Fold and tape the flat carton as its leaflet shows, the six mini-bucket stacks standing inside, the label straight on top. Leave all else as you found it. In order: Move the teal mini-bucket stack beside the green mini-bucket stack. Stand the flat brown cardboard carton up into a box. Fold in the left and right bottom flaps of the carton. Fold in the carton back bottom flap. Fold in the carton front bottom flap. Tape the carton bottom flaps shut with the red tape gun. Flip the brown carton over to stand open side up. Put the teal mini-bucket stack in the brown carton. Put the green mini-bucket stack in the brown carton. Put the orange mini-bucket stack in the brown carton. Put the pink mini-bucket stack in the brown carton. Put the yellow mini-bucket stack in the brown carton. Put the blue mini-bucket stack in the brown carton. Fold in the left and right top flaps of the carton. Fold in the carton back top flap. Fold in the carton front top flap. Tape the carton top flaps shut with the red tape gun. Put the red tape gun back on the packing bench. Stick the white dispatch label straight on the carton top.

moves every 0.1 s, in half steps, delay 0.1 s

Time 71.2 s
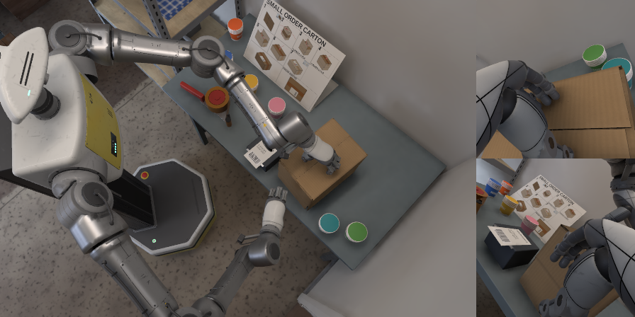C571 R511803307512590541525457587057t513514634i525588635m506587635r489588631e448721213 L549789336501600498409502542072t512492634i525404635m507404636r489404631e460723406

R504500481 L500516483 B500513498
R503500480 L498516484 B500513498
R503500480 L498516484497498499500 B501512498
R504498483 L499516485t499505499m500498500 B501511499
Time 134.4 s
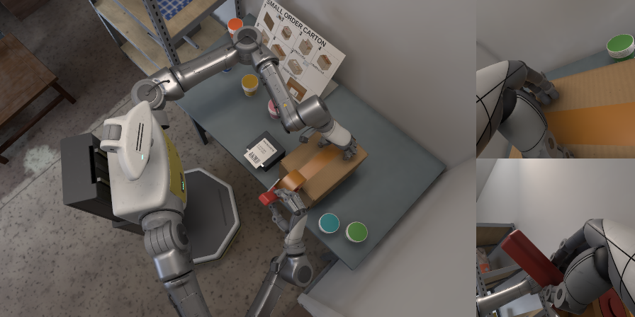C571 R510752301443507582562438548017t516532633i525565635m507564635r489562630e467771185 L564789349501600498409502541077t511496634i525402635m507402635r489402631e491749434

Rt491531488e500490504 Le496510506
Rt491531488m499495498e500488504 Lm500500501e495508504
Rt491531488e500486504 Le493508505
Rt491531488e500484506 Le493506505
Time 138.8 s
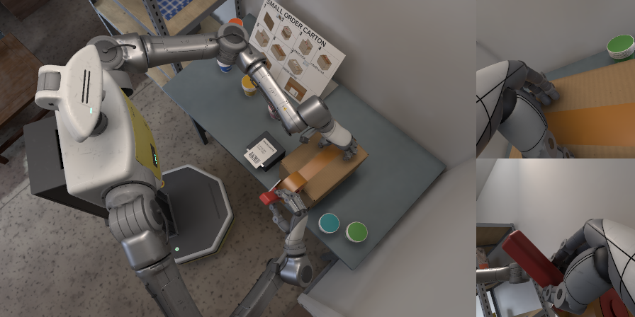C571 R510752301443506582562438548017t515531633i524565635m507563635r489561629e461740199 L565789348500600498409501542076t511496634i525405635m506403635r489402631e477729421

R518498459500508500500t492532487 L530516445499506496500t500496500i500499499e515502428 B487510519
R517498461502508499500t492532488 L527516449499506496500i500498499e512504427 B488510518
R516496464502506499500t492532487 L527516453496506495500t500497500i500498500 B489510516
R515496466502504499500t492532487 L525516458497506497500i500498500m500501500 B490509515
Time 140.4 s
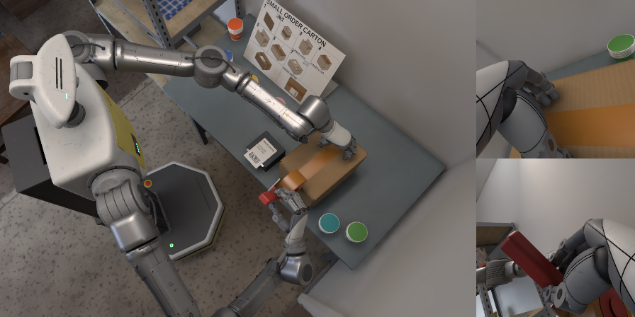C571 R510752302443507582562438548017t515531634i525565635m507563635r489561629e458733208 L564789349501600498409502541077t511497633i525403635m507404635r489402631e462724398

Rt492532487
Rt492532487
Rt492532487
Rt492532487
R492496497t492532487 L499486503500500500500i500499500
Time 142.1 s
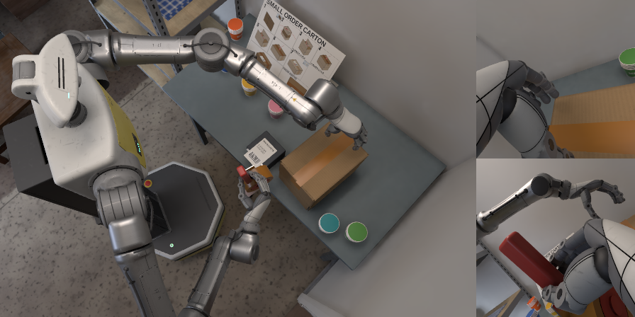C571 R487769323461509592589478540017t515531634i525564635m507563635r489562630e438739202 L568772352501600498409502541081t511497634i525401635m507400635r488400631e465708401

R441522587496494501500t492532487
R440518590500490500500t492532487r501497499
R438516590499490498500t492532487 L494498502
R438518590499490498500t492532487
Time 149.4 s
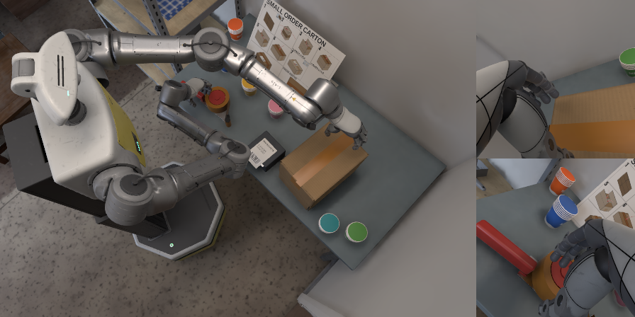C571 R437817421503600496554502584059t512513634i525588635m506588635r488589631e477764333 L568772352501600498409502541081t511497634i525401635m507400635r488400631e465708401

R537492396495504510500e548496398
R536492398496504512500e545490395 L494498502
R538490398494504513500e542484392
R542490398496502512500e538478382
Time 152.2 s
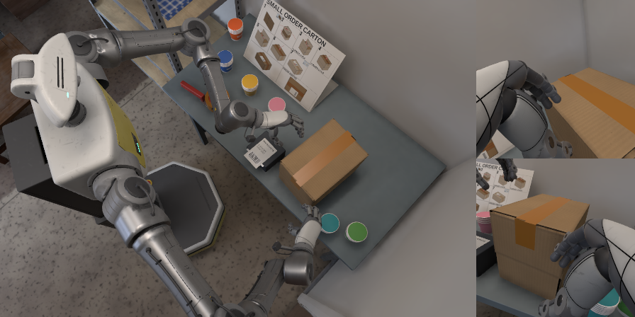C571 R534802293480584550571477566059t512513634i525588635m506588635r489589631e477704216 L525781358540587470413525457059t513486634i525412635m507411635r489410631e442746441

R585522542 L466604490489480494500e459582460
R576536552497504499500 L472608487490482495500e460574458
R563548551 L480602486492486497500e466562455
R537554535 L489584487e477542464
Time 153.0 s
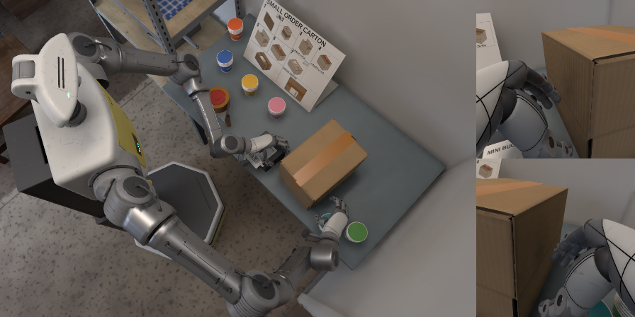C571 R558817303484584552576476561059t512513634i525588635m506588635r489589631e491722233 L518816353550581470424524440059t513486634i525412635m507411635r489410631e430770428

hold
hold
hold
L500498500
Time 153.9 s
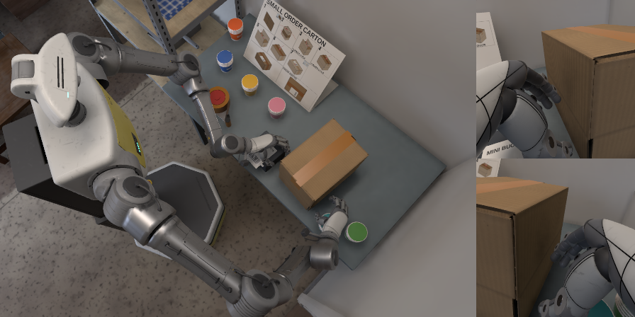C571 R558817304485584552576476561059t512513634i525588635m506588635r489589631e491722233 L518816353550582470424524440059t513486634i525412635m507411635r489410631e430769428

R488496520 L511498489500498500500
R485498523 L512496487
R486498518 L511498489
R490496513 L506498493
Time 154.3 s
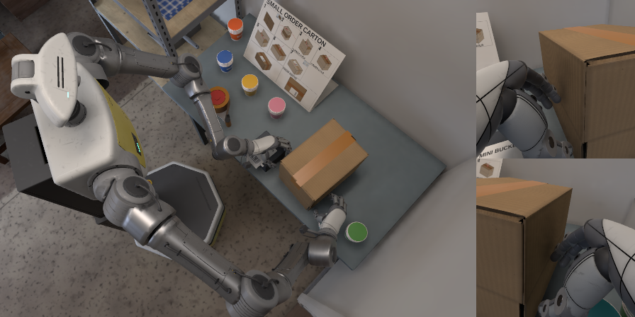C571 R557817307485584552576476561059t512513634i525588635m506588635r489589631e491723233 L520816351550582471424524439059t513486634i525412635m507411635r489410631e431770425

R494492507 L501492497
R494470507 L499470498e514486503
R494444507i502501500 L499442498i502499500e520478512
R493428505i503501500 L499428496e520474512
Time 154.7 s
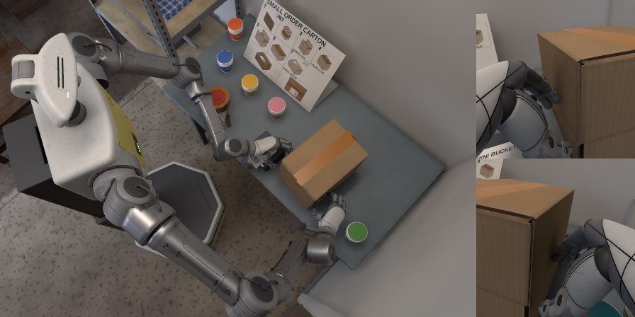C571 R556815308485584552576476560059t512513634i523588635m506588635r489589631e490721231 L521814351550582471425524439059t513486634i523412635m507411635r489410631e432769425

R490428502 L494430496i503499500e519476510
R480432497502500499500 L488432492499504498500e516478509
R469440493i503500501 L480440488499506498500e513482510
R462442489502502499500 L475442486500506500500i503499501e512482508
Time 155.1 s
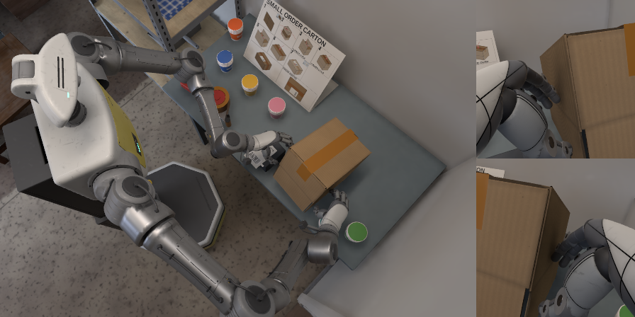C571 R555801307486584552577476559060t512513634i524589635m506588635r489589631e487711226 L520800350550581470425524439059t513487634i524411635m507411635r489410631e435764428

R459444488500504500500i504500501 L475444486500508500500e512482508
R459454488501504502500 L475454486500508500500
R460468490503502501500i504501500 L475466486500508500500i503500500
R460476490502500499500 L475474484500508500500i504501500
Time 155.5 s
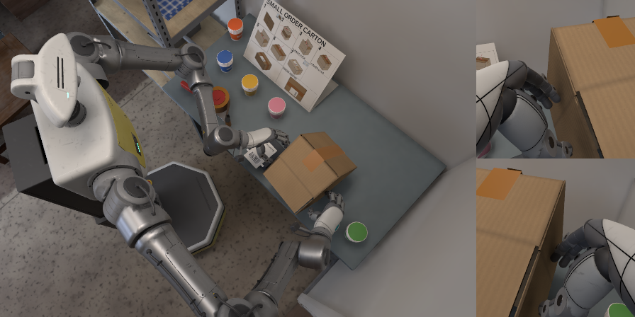C571 R548790303488584552579476556060t512513634i524588636m506588635r489589631e479703218 L515789348549581469423524442060t512487634i524410636m507411635r489410631e437761430

R462482491502500499500 L475482484
R473498497 L482498488
R486516508i503502500 L495516493500504500500e500500500
R497530514 L504530500e499500503
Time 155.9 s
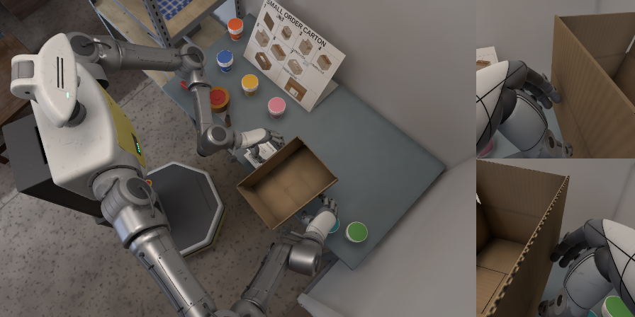C571 R543787299489584553580476554059t512513634i525588636m506588635r489589631e474701213 L511786345548581468421524443059t512487634i525412636m507411635r489410631e436762430

R505534518i503502499 L513534506i503499500
R516530526500496500500 L522530513
R526526535498496501500i504501500 L534526521498504501500
R535526540497498503500 L543526528497504503500i503499500e503488514
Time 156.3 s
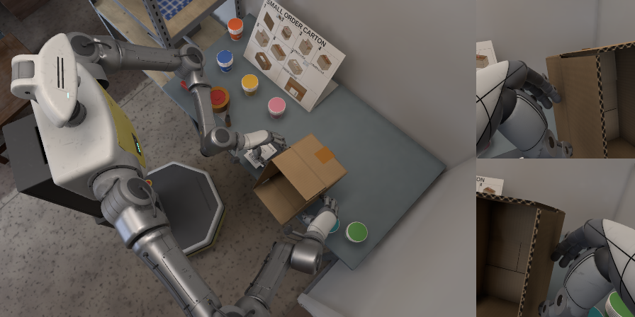C571 R546794301489584553580476554060t512513634i525589635m506588635r489589631e477706216 L513793347548582468421524444059t512487634i525412635m507411635r489410631e435763430

R540528542498498505500 L548526529495502504500e507484512
R543528544496498506500 L548528529493502505500e508488510
R540534542494496507500 L548534529494504507500e505492507
R540540542494496507500i503500501 L548538529495504508500e505492502
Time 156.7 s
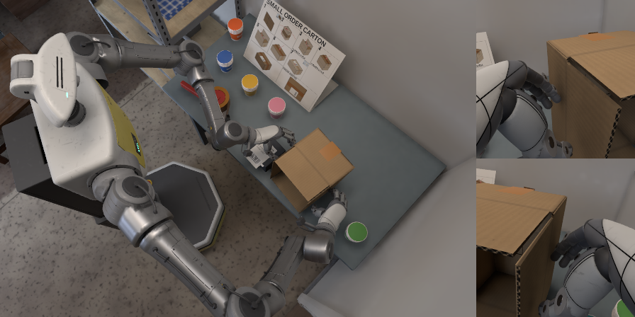C571 R555800308486584552582481554060t512513634i525589635m506588635r489589631e487710225 L523799354546582465420520443059t512487634i525412635m507411635r489410631e435761433

R540542542494496507500 L547542527493502509500i502498501e507492497
R535546540492498507500 L544546524493502509500i502497501
R531548537492498507500 L538548522495504508500
R525548531494496507500i503503500 L532546517496504506500
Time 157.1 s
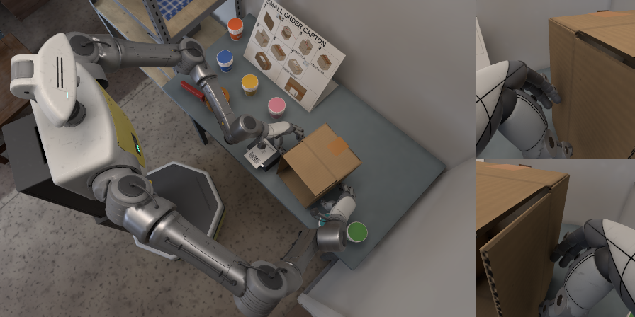C571 R564808314481585548582487555059t512513634i525587635m506588635r489589631e497713239 L532807361541583462419513442058t512487634i525413635m507411635r489410631e436760434

R520546529495496504500 L527544513496502506500i503497500
R516544526 L521544511496502506500
R512542521497498503500t500499500i503505501m500502500r500502500 L518540508t500502500i503496500m500499500r500499500e506502483
R508526510t500498500i503507501m500503500r500503500 L507520508t500503500i502494500m500497500r500498500
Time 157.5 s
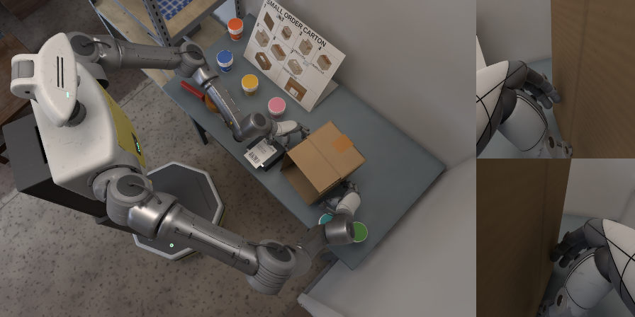C571 R570818319478586546583492556059t512513634i525587635m506588635r489589631e503720252 L538817365537584460419508442059t512487634i525411635m507411635r489410631e436762431

R508506499i502506500 L497498510
R509490486i501505500 L489478515
R514474475i499500500 L484458519i499500500
R510450475i498497500 L482442520i498503500e504470537
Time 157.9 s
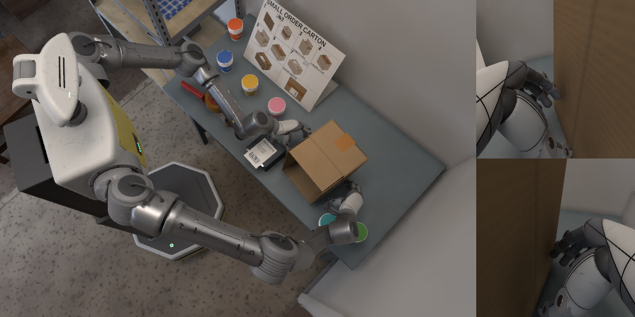C571 R573821318476586545582493556066t512511634i528594636m506591635r488592631e504722256 L539818367536584459418507443066t512489634i527406635m507409635r489409631e436761433

R507428484i498496500 L484434519e508464538
R506416487 L486428518e508462538
R505414490 L488430518e507464534
R502428493 L491440514
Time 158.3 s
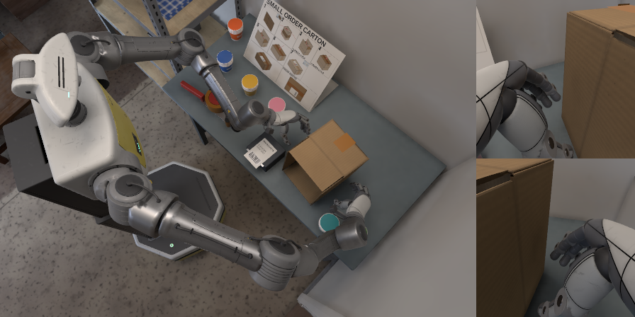C571 R576808314476586545582493557064t512511634i525591636m506591635r488592631e505712252 L536805371536584459418507443065t512489634i525408635m507409635r489409631e436755442

R500448496 L491458510
R499472496 L494476507
hold
hold
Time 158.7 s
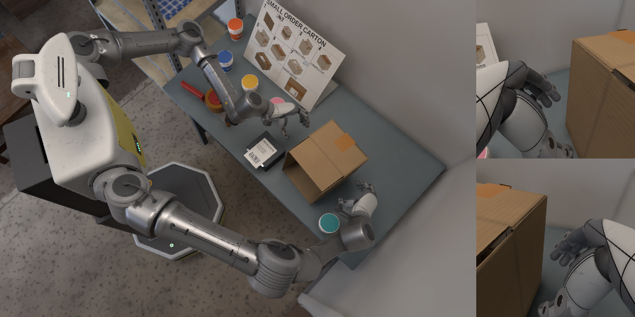C571 R577797313476586545582493557064t512511634i525591636m506591635r488592631e504703250 L534796373536584459418507443065t512489634i525409635m507409635r489409631e436750446

hold
hold
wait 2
R496496501 L494498502
hold
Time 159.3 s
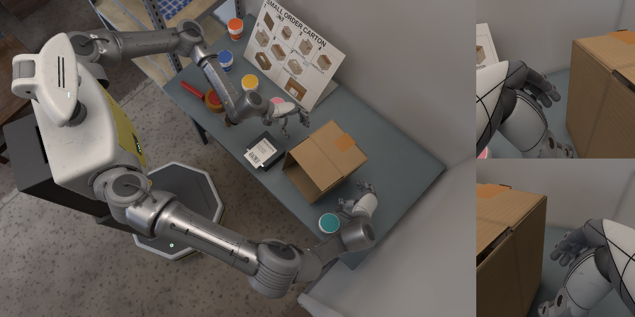C571 R577797312476586545582493557064t512511634i525591636m506591635r488592631e504703250 L534796373536584459418507443065t512489634i525409635m507409635r489409631e436750446

hold
hold
R491504499503500492500t500502500i499498500m500498500r500497500 L496504495504500494500t500499500i500501500r500502500
R487510499509498486500t500505500 L494512490509500486500t500494500i500504500m500502500
R480520497515498479500t500501500i500500499m500499500r500499500 L494520483515500477500t500498500i500502500
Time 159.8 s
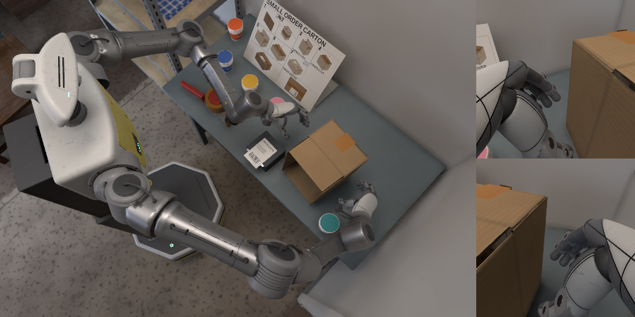C571 R577797313478586546582491557064t512511634i525591636m506591635r488591631e503704248 L534796373537584460418509443065t512489634i525409635m507409635r489409631e436751446

R478524498522500472500t500502500i500499500m500499500r500499500 L491528478519500471500t500497500i500502500m500501500e493538464
R476528499522500468500t500499500 L491532476520500469500t500501500m500501500e493538460
R478528498522500468500i500499500e468578472 L490534474520500469500m500501500e492540456
R478528498522500468500 L491534476520498469500e493540453
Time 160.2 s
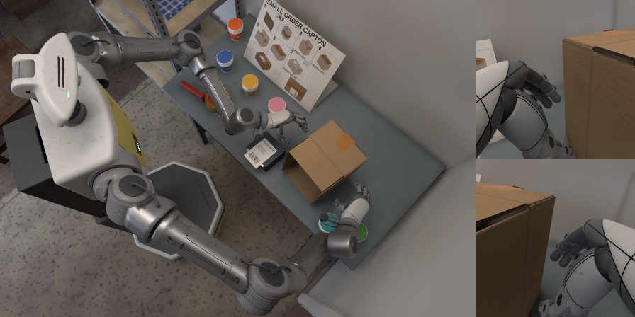C571 R574802312493582557577469555060t512513634i525589636m506589635r489589631e496717238 L534801369553580471422532446059t513486634i525411635m507410635r489410631e434759440

R477528500523500470500 L491532478520498469500e495534453
R477526502520500473500 L493526477518500474500
R481520505515500479500 L495520476514500480500
R482510514 L503510480506500489500
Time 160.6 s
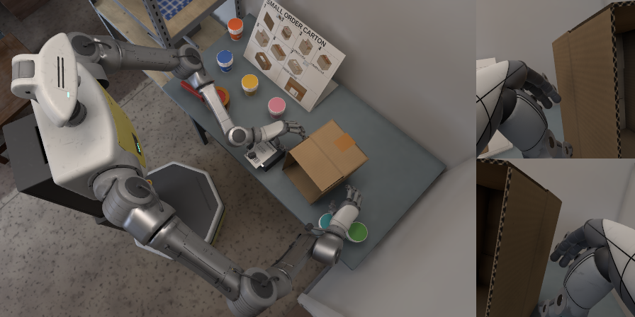C571 R570807312510572568568445549060t512513634i525589635m506589635r489589631e490731235 L533808365569570483432555452060t512487634i525412635m507411635r489410631e432766431

R484502519503500497500 L509502484
R486498518 L508498488
R488498513 L505498492
hold
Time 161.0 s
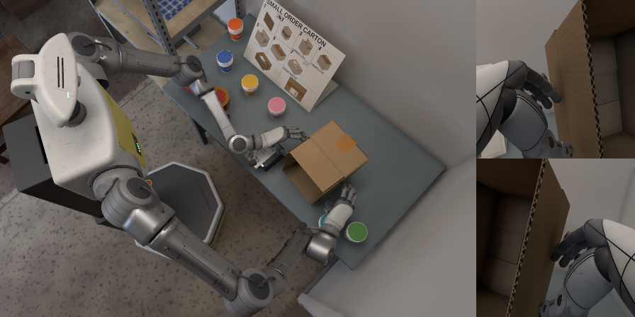C571 R568809315513569571565440546060t512513634i524589635m506589635r489589631e488735234 L535809361573567485435560453060t512487634i525412635m507411635r489410631e433767425

R492496507 L498496494
R491488505 L498488494500502500500
R491478504i503500501 L496478495
R488464502497498503500 L493464494497502503500e511484511
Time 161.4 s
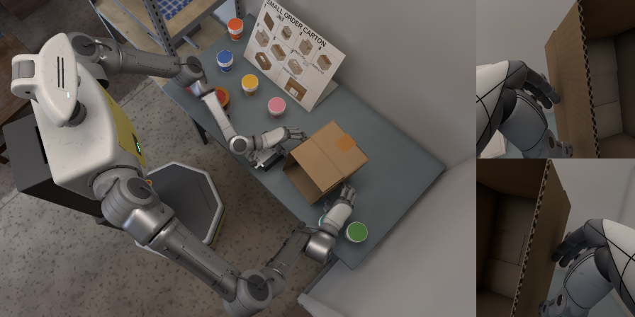C571 R567808315513569571566440546060t512513634i523588635m506589635r489589631e487734233 L535809360573567485435560453059t512487634i523412635m507411635r489410631e433768425

R485454501493498509500 L491454493493502509500i503499501
R485450501489498515500i503501500 L490450491491502514500
R483452500486498518500 L488454492488502520500i504498501
R477464496485498521500i504501500 L482464486486504520500e509484513
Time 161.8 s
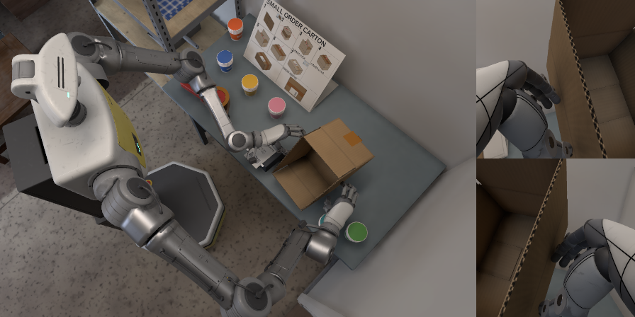C571 R566801314509573568570447548059t512513634i524588636m506589635r489589631e487726229 L534801359569571482432554450059t512487634i523412636m507411635r489410631e434765428

R469474493485498521500i504501500 L476474481485504521500e508488510
R467478493485498521500 L473478480485504523500e505492507
R467478493485498523500 L473478480485504523500i504499500e506492504
R468478495485496523500 L473478480485504523500e505490502
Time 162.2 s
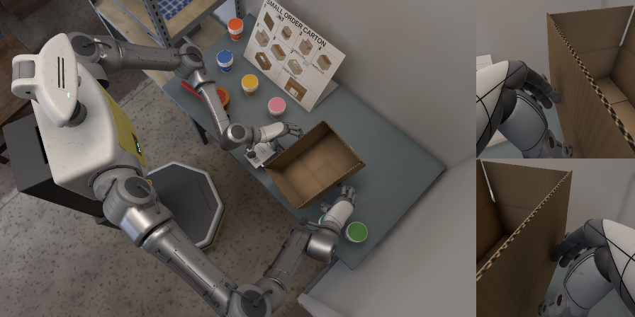C571 R561795311498581559577464553059t512513634i524588635m506589635r489589631e486714225 L529796357557578473424536446060t512487634i524411636m507411635r489410631e435763431

R468480495485496521500i504502500 L476480481485504521500i504499499e507490502
R467482493485496521500 L476480481485504521500
R465484492485498523500 L472482478485504523500
R462484491485498523500 L467482476485504523500
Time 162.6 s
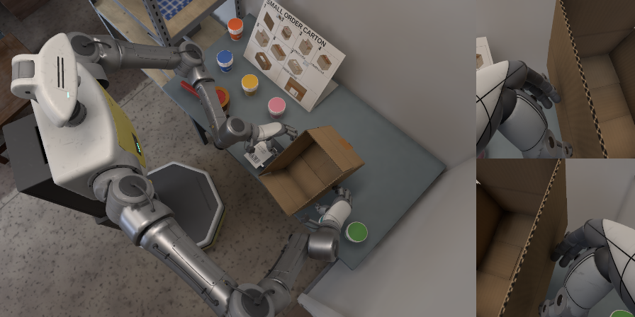C571 R555792307484585550581483556060t512513634i525589635m506589635r489589631e488700226 L523793353544582464420518443060t512487634i525411635m507411635r489410631e435762432

R457488489486496520500 L465486475486504520500
R454490486491496514500i503500500 L462490474491504514500e502500495
R456494485495496510500 L462492474493504509500i503499501e502502493
R461496487i503499500 L467494474e501504491
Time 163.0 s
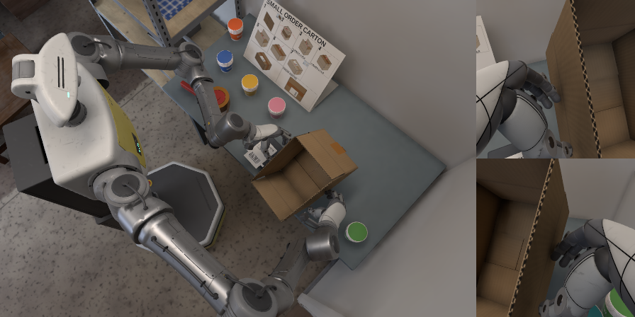C571 R548790303473587542583499556060t512513634i525590635m506589635r489589631e488689228 L516790349532584456419501442060t512487634i525411635m507411635r489410631e435763432

R469498493 L475496480i503500501
R481498501
L495498493
hold
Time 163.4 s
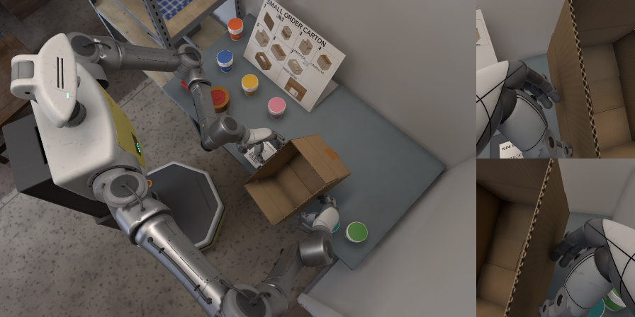C571 R543790299471587541583501556060t512513634i525588635m506589635r489589631e486687225 L511790346530584455419498442060t512487634i525411636m507411635r489410631e434764431

hold
Ri503501501
R490496508
hold
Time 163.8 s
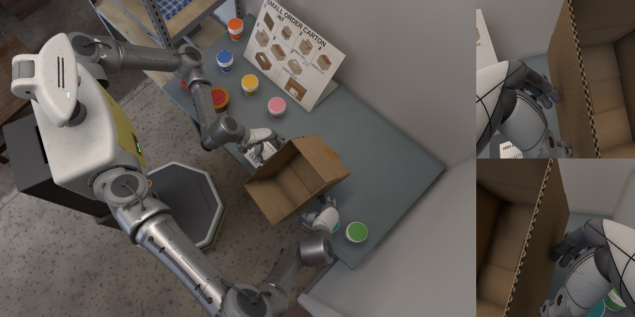C571 R543790300471587541583502556060t512513634i525588635m506589635r489589631e486687226 L511790346530584455419498442060t512487634i525411636m507411635r489410631e434764431

R493502509 L499500496
R495512510 L500510496i503500500
R496526512 L504524499
R499538513 L504536500
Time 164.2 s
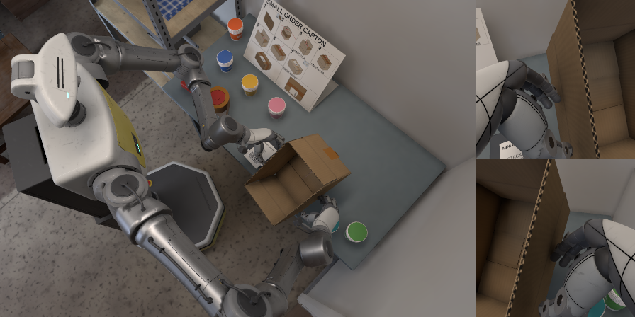C571 R543791300471587541583502556060t512513634i525589636m506589635r489589631e486688226 L511791346530584455419498442060t512487634i525411636m507411635r489410631e433765431

R505538519500498500500 L510538505e494504502
R517528528 L524528512e502496506
R527520532 L533516519e507490506
R531518535 L536518521e507490506
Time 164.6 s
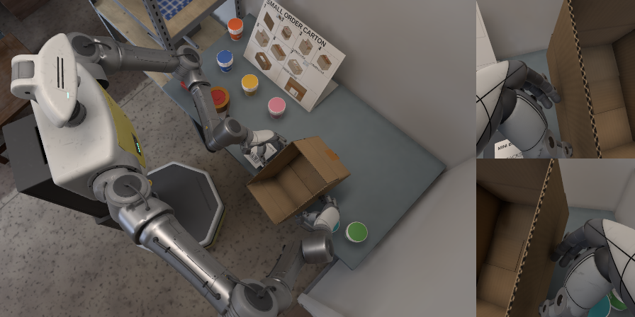C571 R546798302471587540583502556060t512513634i525589636m506589635r489589631e490694229 L514799348530584455419498442060t512487634i525411635m507411635r489410631e432766431

R531520535i504500500 L536520521e506492504
R530522533 L536520521e507494502
R527524532 L533522519i504500500e506494500
R526526533 L532524517e505494496
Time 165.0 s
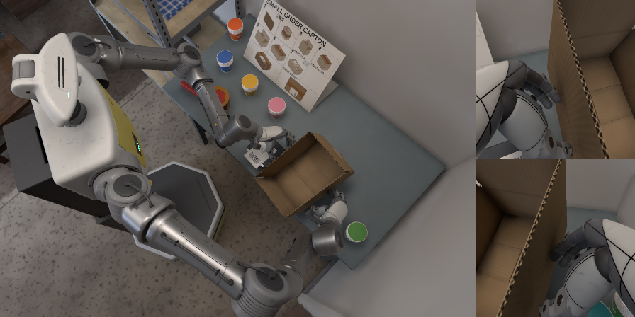C571 R554803308470587540583502556060t512513634i525589636m506589635r489589631e497699237 L522804354530584455419498442060t512487634i525412635m507411635r489410631e433765433

R525528531i503500500 L531526518e504496494
R524532529 L530530516e505500492
R522534530 L529532514i503499501e505502490
R520536529i503501500 L527534513e506502487
